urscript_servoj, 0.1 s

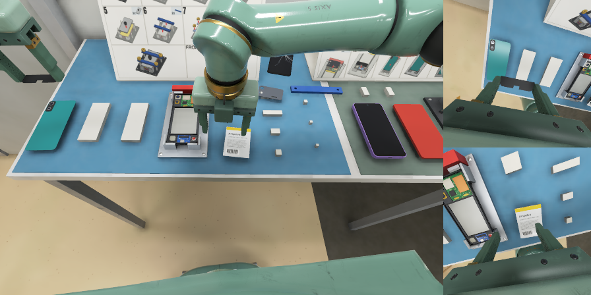R joints 102 21 -94 108 -124 103 -115, 443 -42 885, 0 1 -100, -18 -98 -1, 74. L joints 131 51 -117 94 139 -103 65, 538 312 984, 0 0 -100, -9 -100 0, 67. Torso joints 239. Base. Camera 177 -7 1257, 51 -5 -86, -11 -99 0
servoj([1.7876, 0.3722, -1.6478, 1.8879, -2.1567, 1.8012, -2.0028]) # right
rq_move(83) # right
servoj([2.2778, 0.8915, -2.0339, 1.6380, 2.4251, -1.7891, 1.1345]) # left
rq_move(99) # left
set_torso([0.239])
set_base([0.000, 0.000, 0.0000])

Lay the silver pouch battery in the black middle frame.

servoj([1.7699, 0.4564, -1.6680, 1.9391, -2.1694, 1.7812, -1.9947]) # right
rq_move(76) # right
servoj([2.2759, 0.8908, -2.0341, 1.6357, 2.4241, -1.7886, 1.1329]) # left
rq_move(108) # left
set_base([0.000, 0.000, 0.0003])
